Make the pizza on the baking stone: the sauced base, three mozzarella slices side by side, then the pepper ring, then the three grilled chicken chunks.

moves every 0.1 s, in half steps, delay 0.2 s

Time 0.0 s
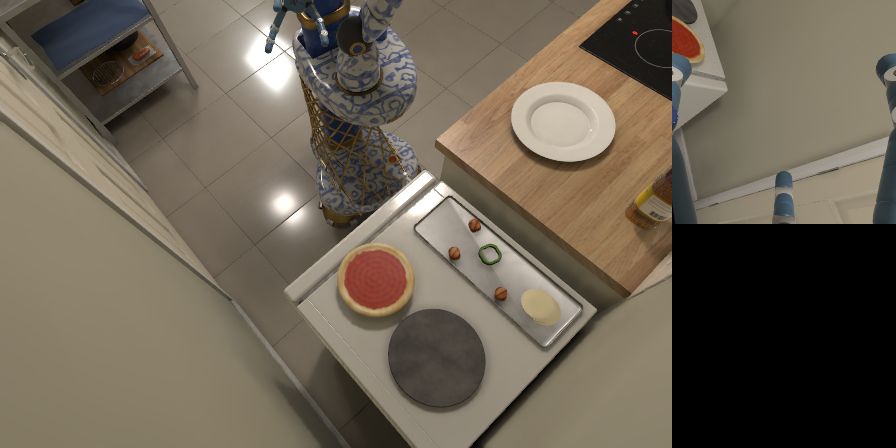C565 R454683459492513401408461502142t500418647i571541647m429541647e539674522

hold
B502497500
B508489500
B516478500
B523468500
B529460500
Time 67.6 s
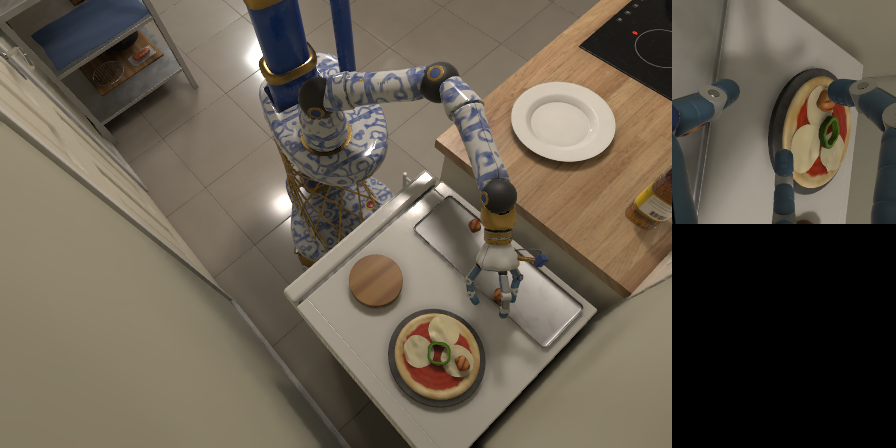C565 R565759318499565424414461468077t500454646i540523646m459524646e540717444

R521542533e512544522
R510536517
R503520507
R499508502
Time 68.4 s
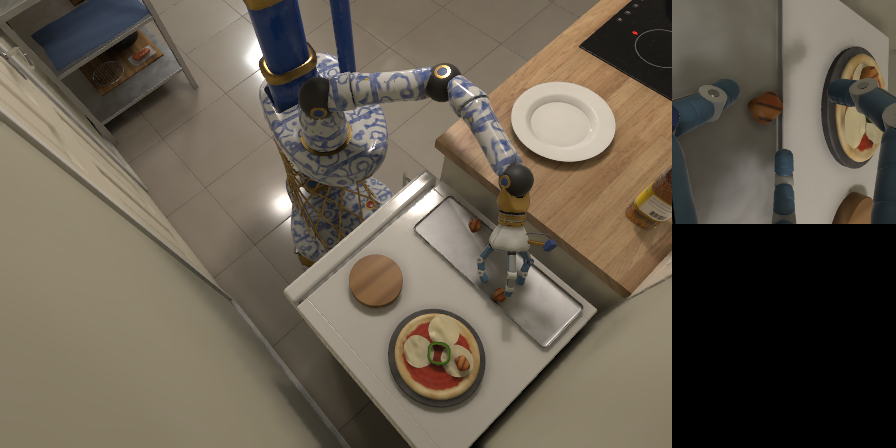C565 R572769330493565424409464478077t500454646i540523646m459524646e544728453

R495520475498502499500t500512500i490494500m510494500
R495530472t500512500i490494500m510494500
R497532479t500511500i490494500m510494500
R498526492t500511500i490494500m510494500
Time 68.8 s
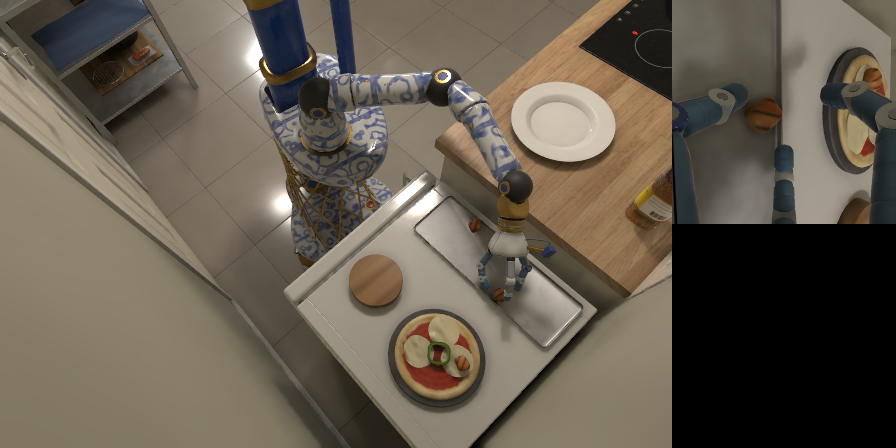C565 R572771327492565424409465480061t500463646i533519647m466520646e544729450

R500514500t500511500i490494500m510494500
R499506504t500511500i490494500m510495500
R501504503t500502500i498499500m502499500
Rt500502499i496497498m504497498
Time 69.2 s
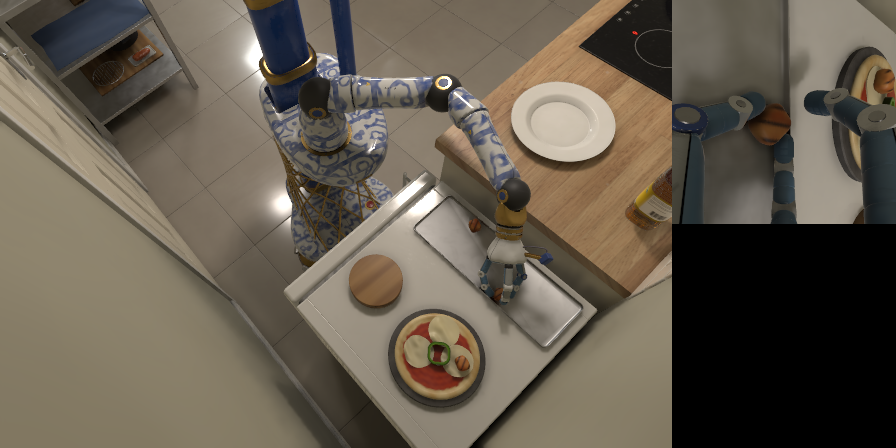C565 R571776325492564424409465480034t500476646i522513647m478513646e544732448

Rt500503498i496497497m505495497
Rt500505498i494496497m507494497
R497498501m506494498
R496484499m505494498
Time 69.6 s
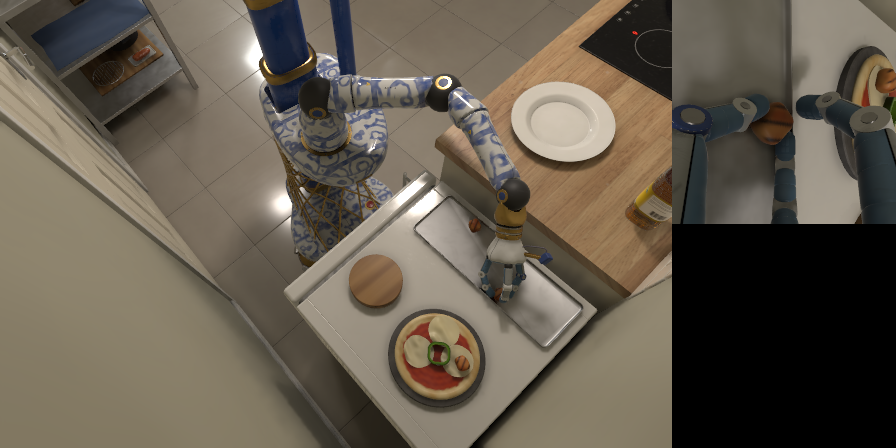C565 R571776326492564424409465479027t500478646i516509645m480513646e544732448

R497468498i499500500m504494498
R493450496
R487440491500498500500
R472440484500492500500
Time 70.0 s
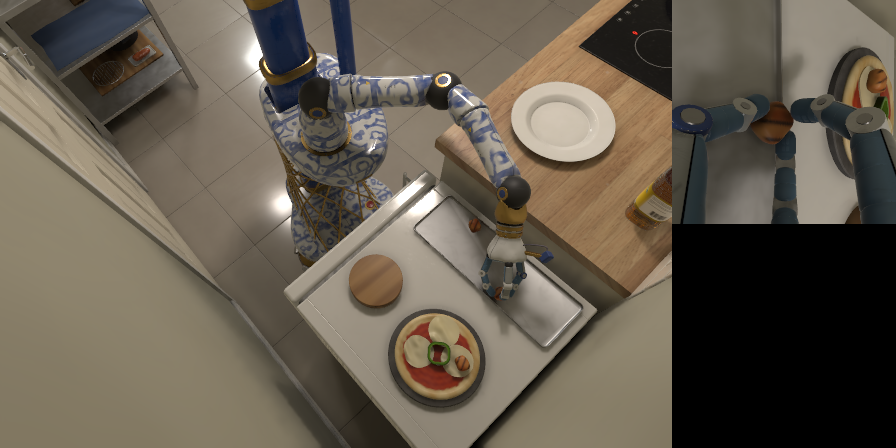C565 R571772325492564424409465479024t500478646i513507644m481512646e544730448

R456450473500486500500
R433470460500480500500e476426482
R415488450500476500500e461408464
R408498448502472501500m503493498e440388443
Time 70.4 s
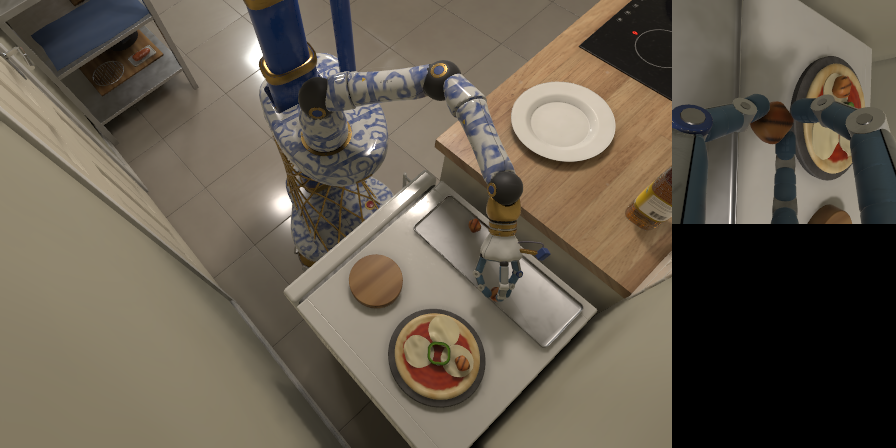C565 R564761321498565424410465473024t500478646i513508644m481512646e542720447

R406500446502470501500e413376422
R408502448503470499500e383380405
R408500448503468499500e359394394
R409498449501468498500e356424399
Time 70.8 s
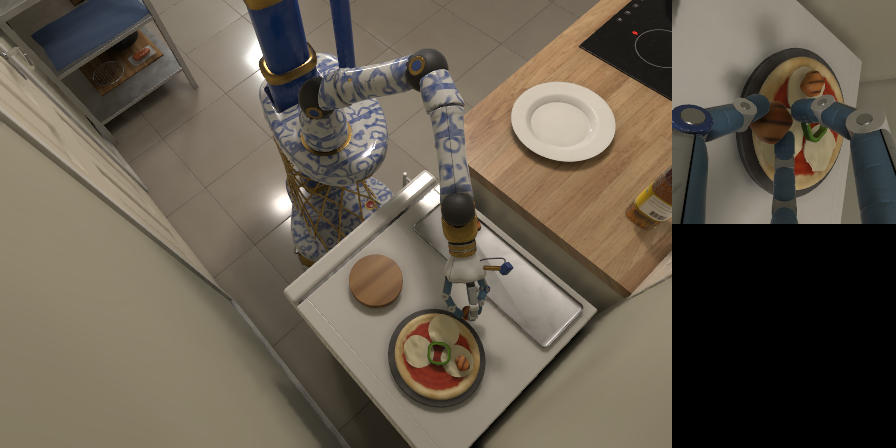C565 R545761310513565425418465455024t500478646i513508644m481512646e530698436

R410496447501468498500e373458413
R411500445501468498500e405488426
R416508449501472498500
R437526460501480498500
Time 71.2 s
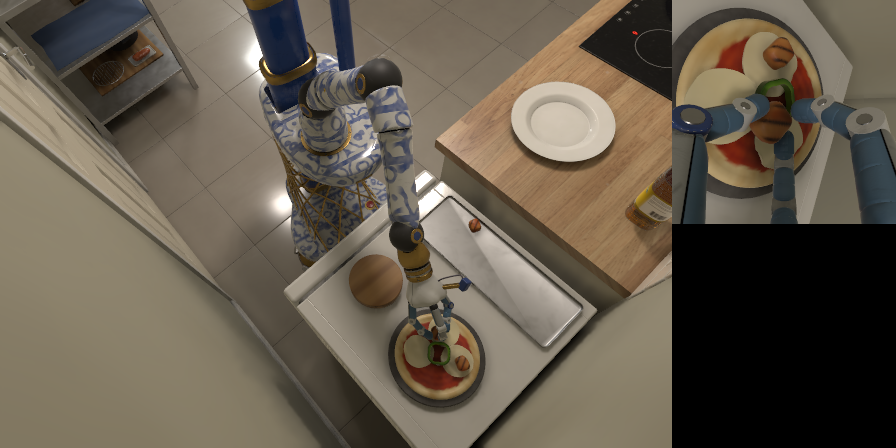C565 R527760299529565430430464438024t500478646i513508644m480511646e503682416

R461544476
R483542489
R492532497
R497518501
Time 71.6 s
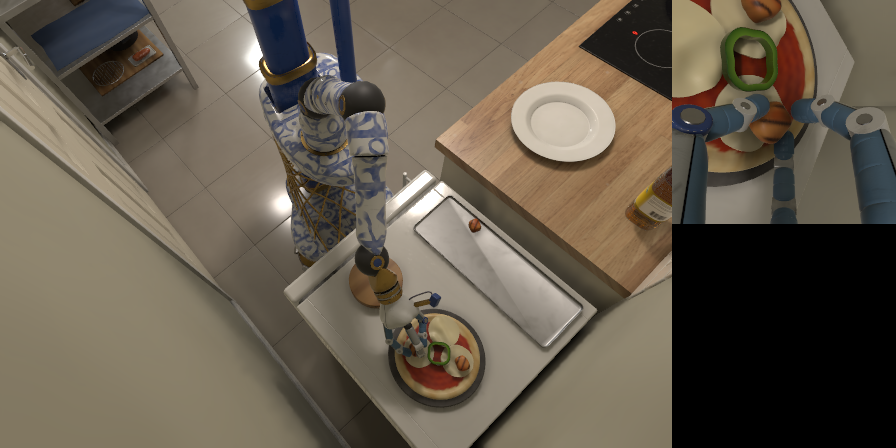C565 R516767292537565434437465431024t500478646i513508644m480511646e493685405

hold
hold
hold
R500498500t500503499m502497499
R501494498t500501500m501500500
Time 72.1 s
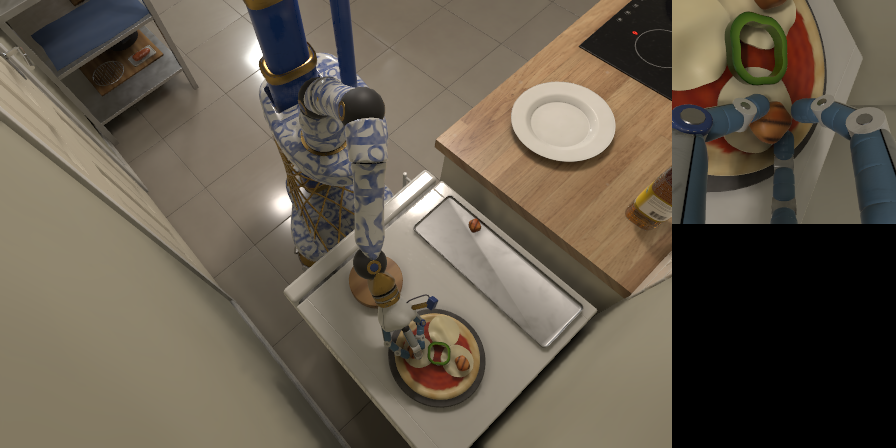C565 R515770292537565434437465431024t500478646i513508644m480511646e493687403

R502486497t500499500i501501500m499500500
R503478495t500498500i502501500m498501500
R503468495t500497500i503502500
R506458499t500497500m497501500
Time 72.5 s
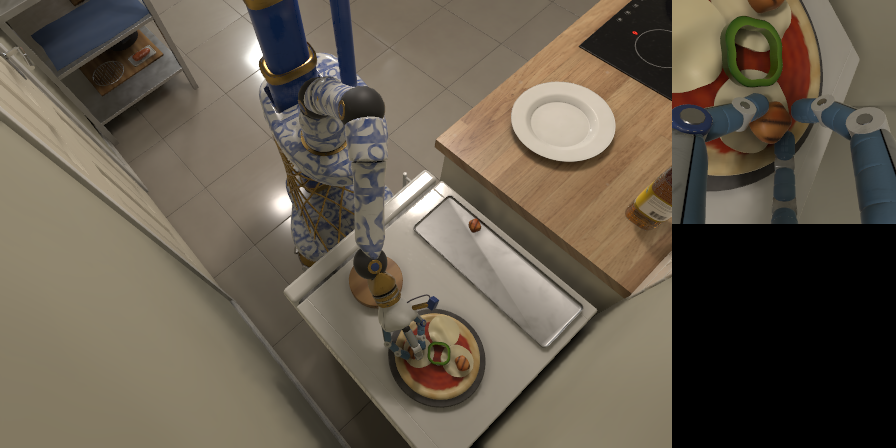C565 R516768291537565434437465431026t500477646i513508644m479512647e493687403

R514460522t500492500i511506502m493504500
R524468547501500498500t500487500i516509502m489506500
R538482573t500482500i520511502m485508500
R544494589504500498500t500484500i518510501m486508500
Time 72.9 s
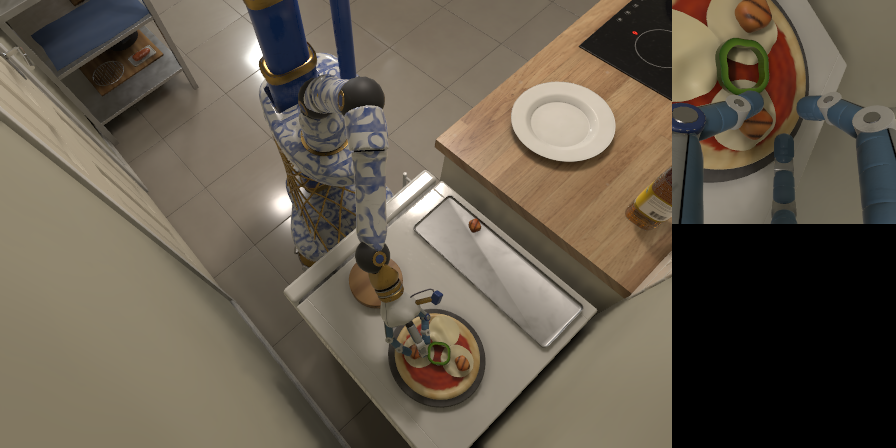C565 R518760294537565434437465431038t500471646i520512645m475515647e493684406

R548498597505500496500i512507501
R550500598505500496500e499464562
R550502598504498498500e502468562
R548502597504498498500
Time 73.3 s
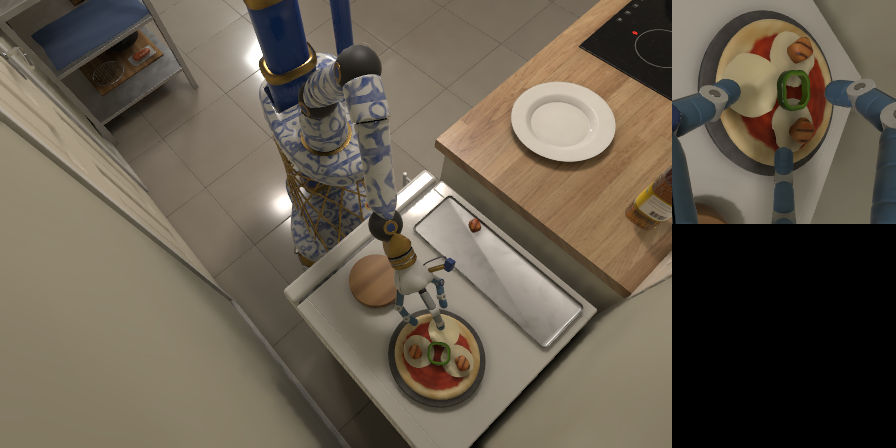C565 R527758312539565435436468430076t500454646i539522646m460523647e492674418

R548502597505500496500
R548502597505500496500
R550502598504500498500
R548502597504500498500
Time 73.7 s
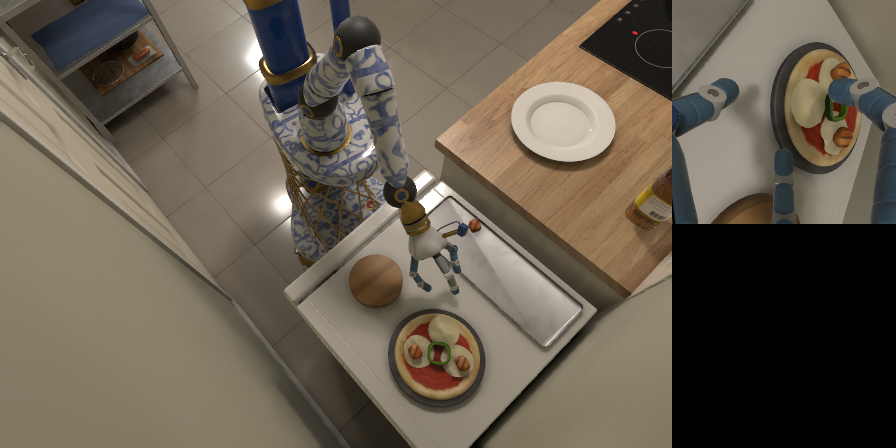C565 R538758333541565437435472429078t500453646i540523647m459523647e492668431

R549502596504500498500
R548500597504500498500
R548500597504500498500
R547502594504500498500e520504578
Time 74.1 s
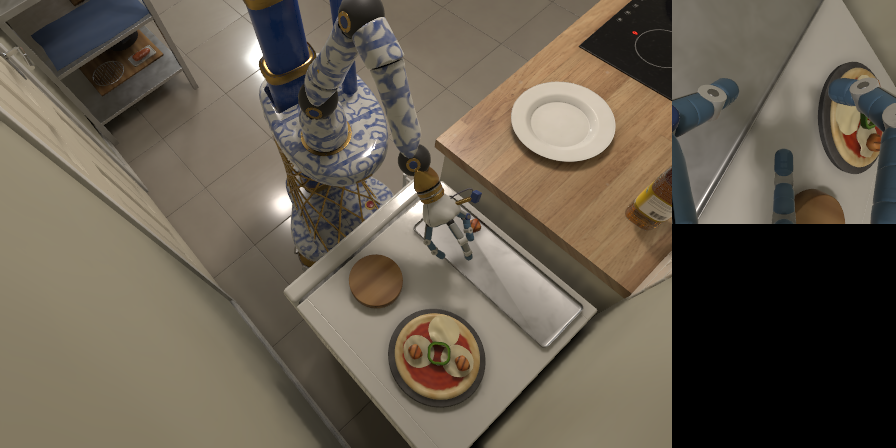C565 R548759353543566438435475428078t500453646i540523647m459523647e495665446

R544518582504500498500e539518579
R536532568502500497500e552530573
R523538544e555536558
R513534523e546532536
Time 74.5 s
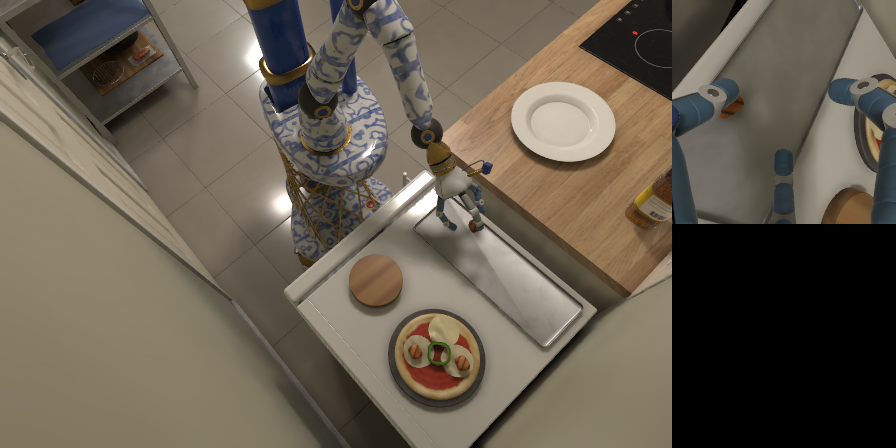C565 R557762372544567440435479427078t500453646i540523647m459523647e499666462

R506524509e526520515
hold
hold
hold
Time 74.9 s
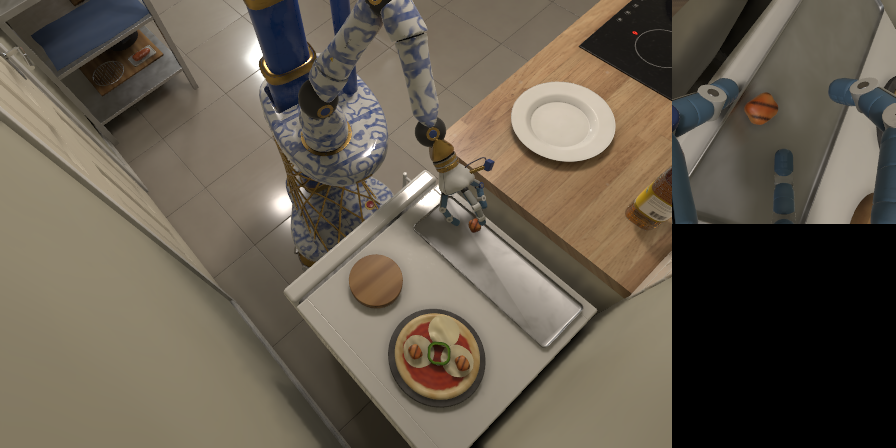C565 R560768376544567440434479428078t500453646i540523647m459523647e509672471

R506512492t500506500i495497500m505497500
R513524485500498500500t500511500i490494500m510494500
R515532481t500512500i490494500m510494500
R510532485t500512500i489494500m511494500
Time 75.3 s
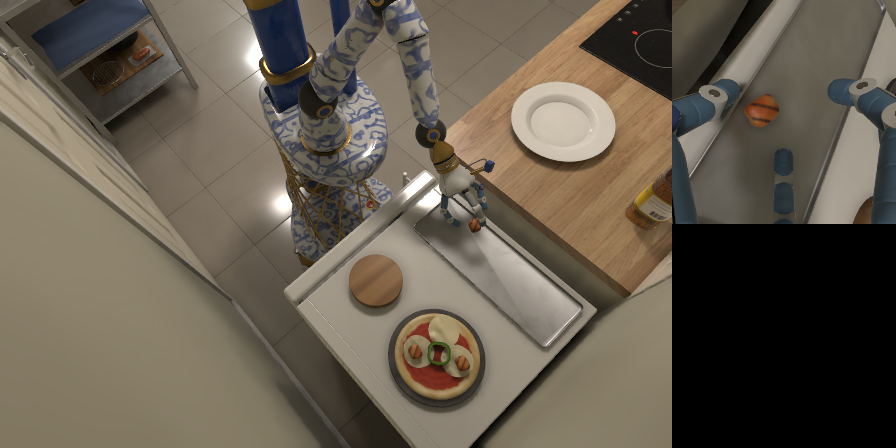C565 R561769376545567441435479427073t500456646i539522647m461522647e510673470

R504524493t500512500i489494500m511494500
R500514500t500512500i489494500m511494500
R499506504t500512500i489494500m511494500
Rt500501500i498498499m503498499
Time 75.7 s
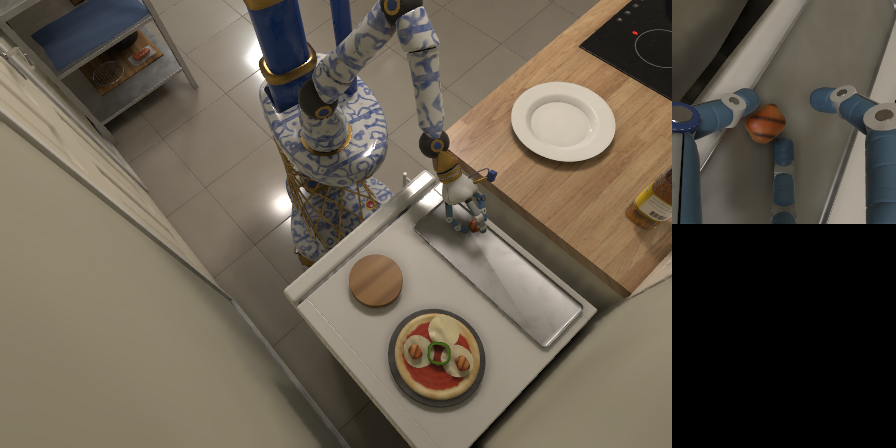C565 R563775373545567441435479427043t500471646i526515647m474515647e517679468

R499502502t500504498i494496497m506496497
Rt500504498i495497497m507495496
Rt500506498i494497498
R500496500m505495498
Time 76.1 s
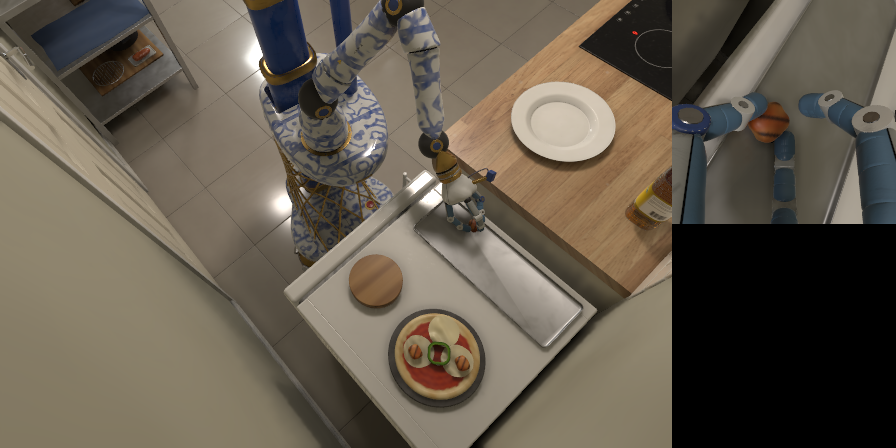C565 R563776374545567441435479427029t500477646i518510645m480512646e518680469

R499480497m504494498
R497462493
R494446487
R493438478
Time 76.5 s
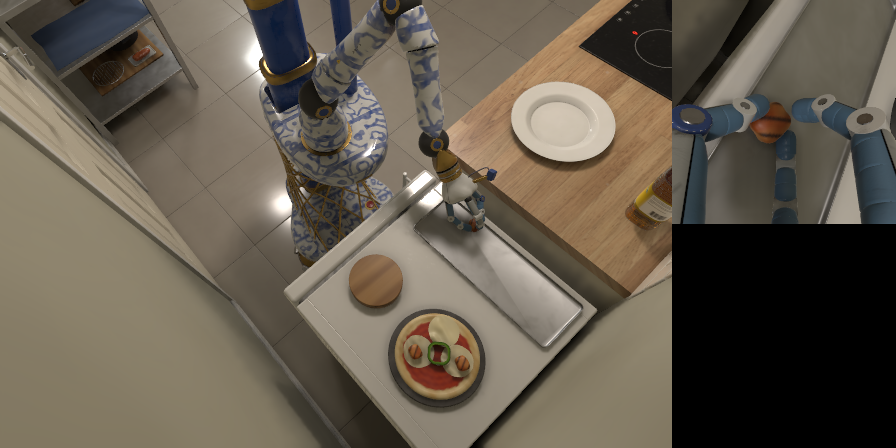C565 R563773373545567441435479427024t500478646i513508644m481513646e517678469

R483444457500502500500
R472460433500506500500
R466480410500508500500
R461494399500508500500m504493498
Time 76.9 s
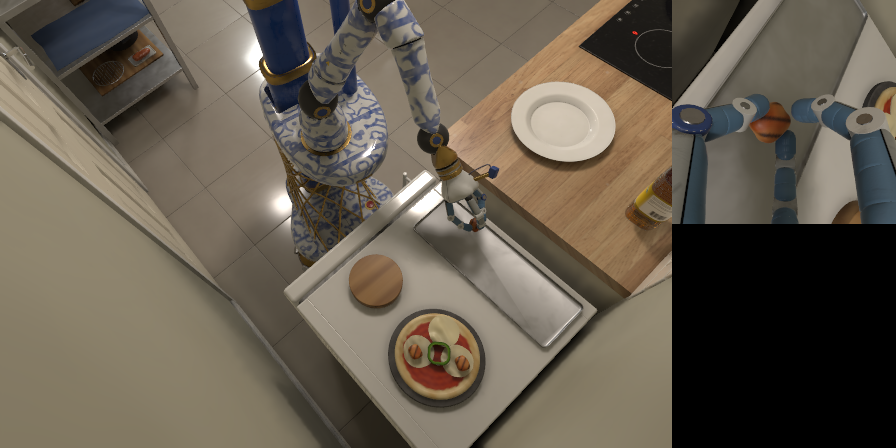C565 R560762366544567440434479428024t500478646i513508644m481513646e505669462

R458500394500508500500
R458500397500506500500e483506414
R458500397500506500500e479510413
R458500394501508498500e480516419
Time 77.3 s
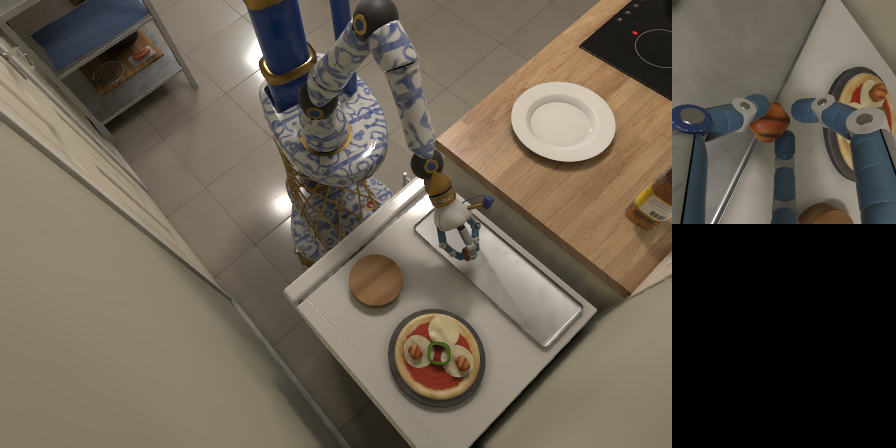C565 R552760345540567438430478432024t500478646i513508644m481512646e502669446

R458500394501508498500e488524425
R459500396500508500500
R459498396500508500500
R461502399498508499500
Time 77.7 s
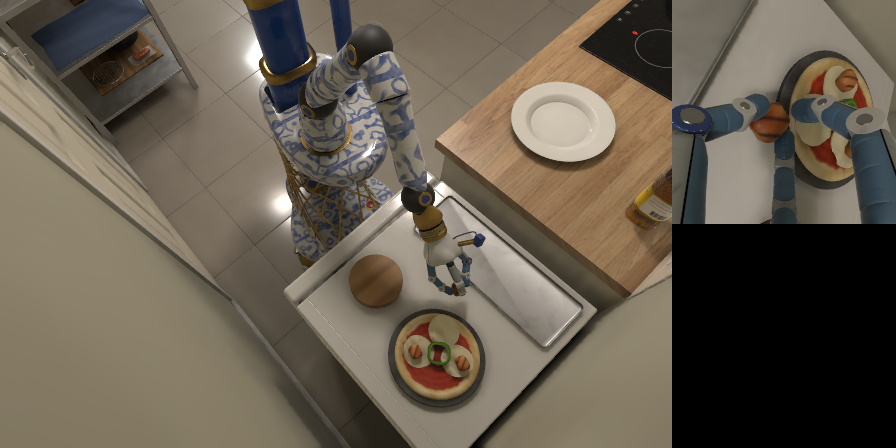C565 R542760323537567436427479436024t500478646i513508644m481512646e498672429

R468522418
R479540445498502499500
R491542470
R498532489
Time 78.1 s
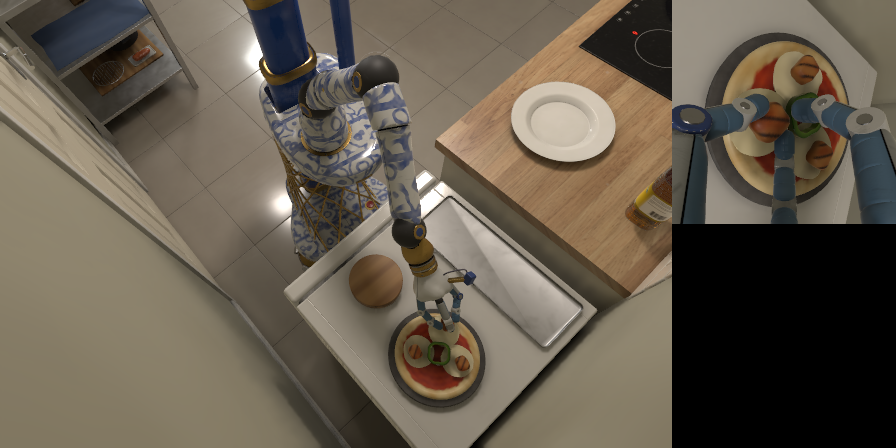C565 R534763304534567434424479439024t500478646i513508644m481512646e501680417

R500516500500500500500
R500506500
hold
R500500500
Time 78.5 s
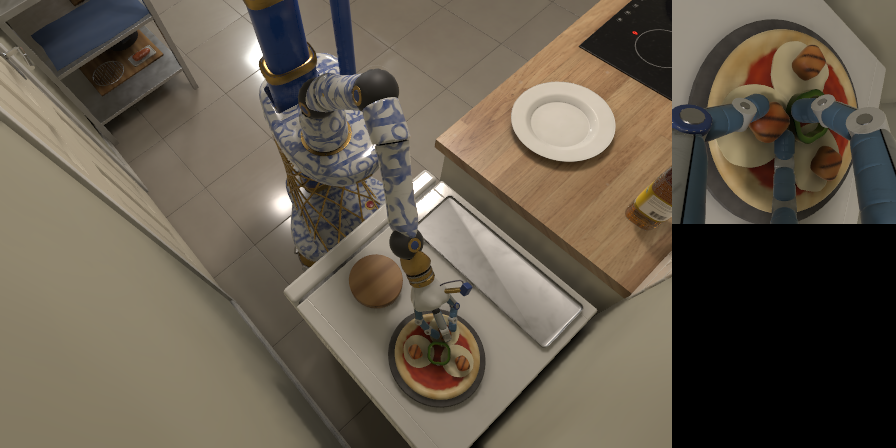C565 R534769302534567434424479439024t500478646i513508644m481512646e500684411

Rt500504499m503495498
R500498500t500501500m501498500
R501496498t500499500m499500500
R501488496t500499500i501501500m499501500
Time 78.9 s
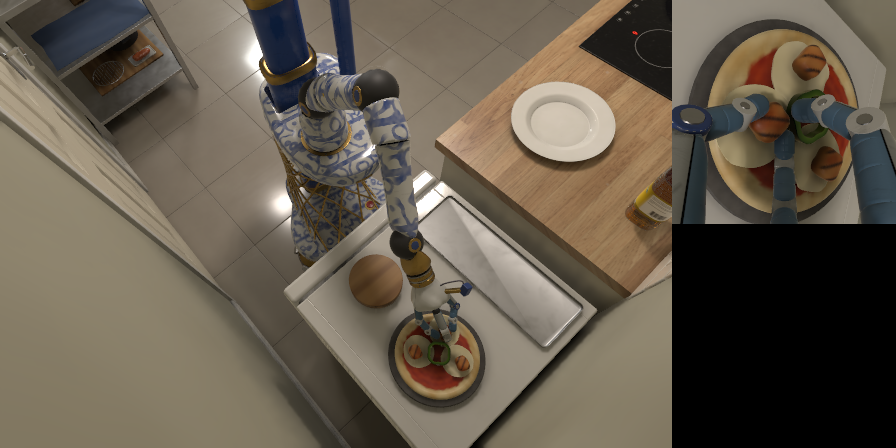C565 R534769302534567434424479439024t500478646i513508644m481512646e501684411

R501478496t500498499i502501500m498501499
R501466496t500498499i503502500
R502456497t500494500i508505501m495503500
R500440500t500488501i514508502m491505500
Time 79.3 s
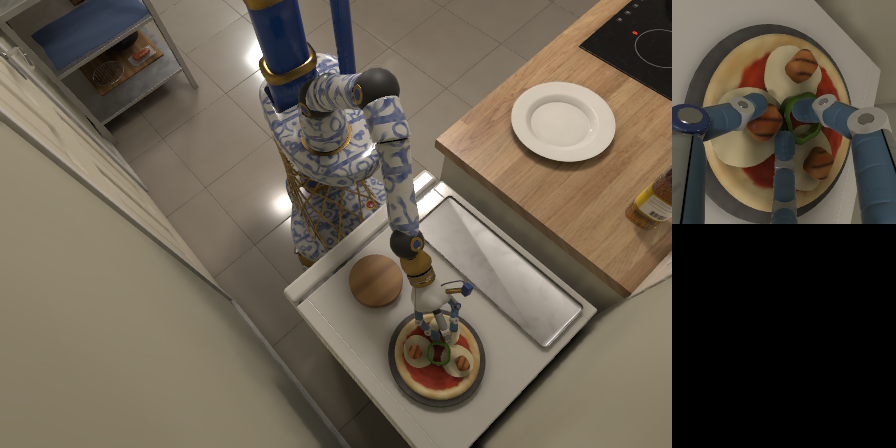C565 R534766301534567434424479439028t500476646i514509644m479513646e501684412

R498428511t500484501i518510502m487507500
R491420528t500482500i519511501m484509500
R487422542t500482500i519510501m484509500
R481428557t500489500
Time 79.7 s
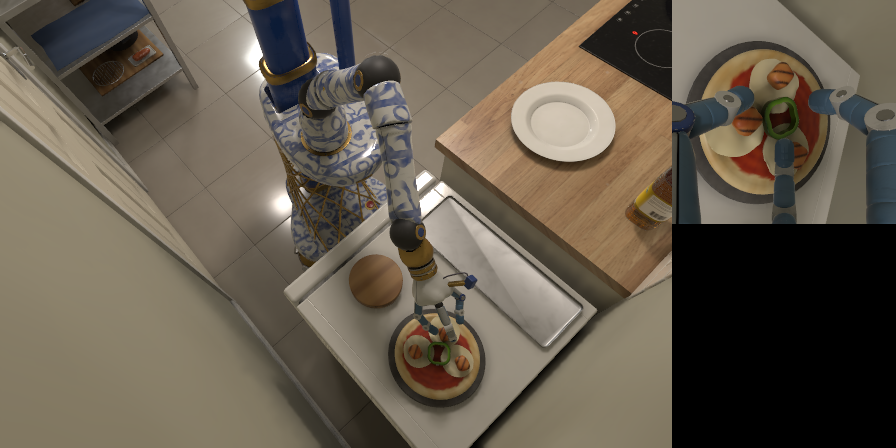C565 R534753302534567434424479439055t500462647i529517646m469518646e502681417

R479436568t500494500i508504500
R478442569500500500500i503502500e471456572
R479450563
R485464548m499500500
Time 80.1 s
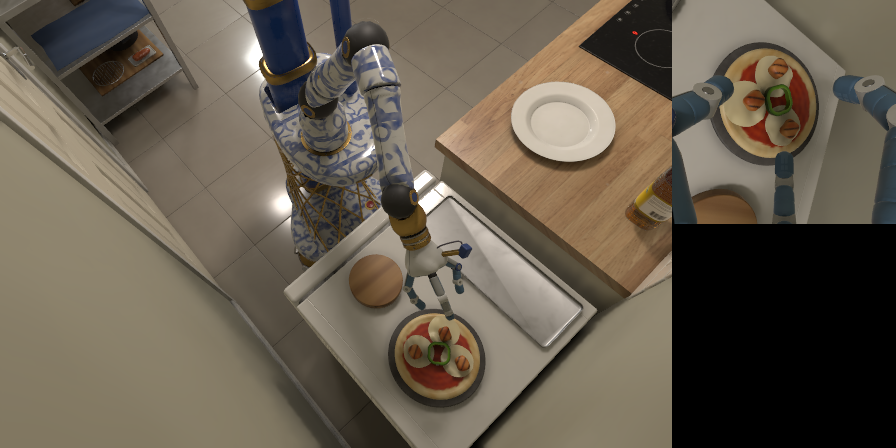C565 R529738315534567434423479439086t500449646i544525646m456526646e496670430

R489476534
R494490516
R499496504
hold
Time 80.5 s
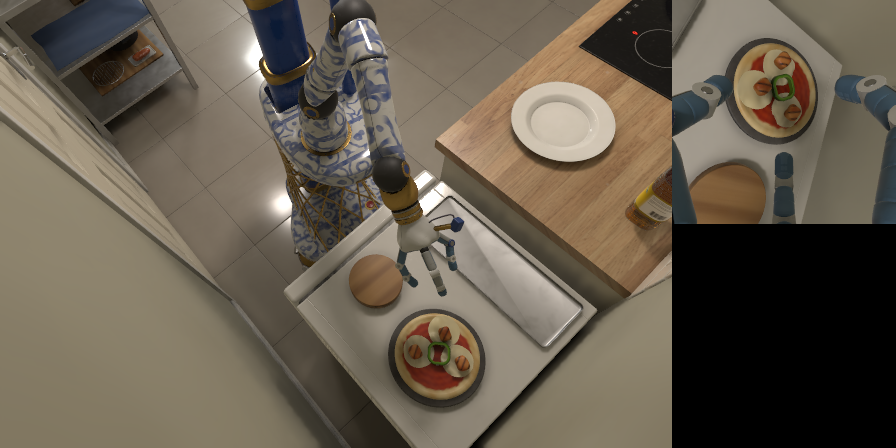C565 R526731324534567434423479439087t500448646i545526647m455526646e490664441

R500500500
hold
hold
hold
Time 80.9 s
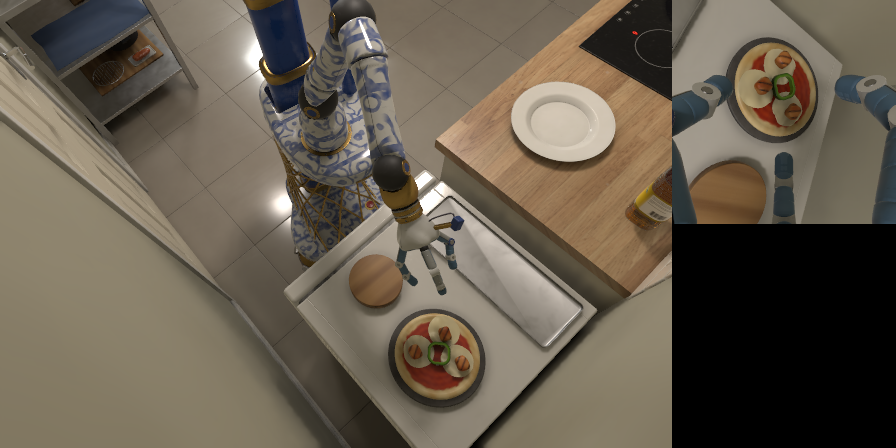C565 R526731324534567434423479439087t500448646i545526647m455526646e490664441

hold
hold
hold
hold
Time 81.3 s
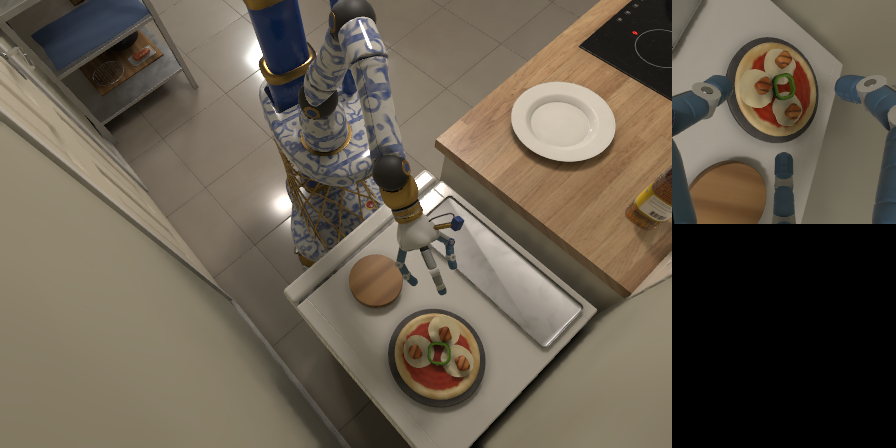C565 R526731324534567434423479439087t500448646i545526647m455526646e490664441

hold
hold
hold
hold
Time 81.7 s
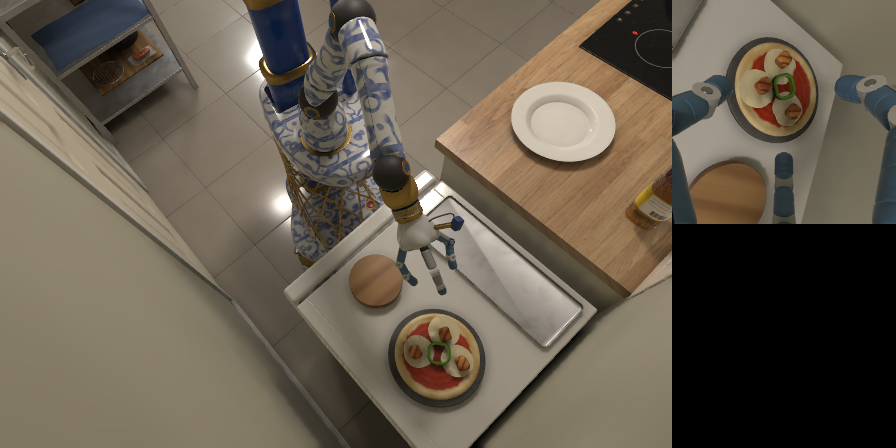C565 R526731324534567434423479439087t500448646i545526647m455526646e490664441

done
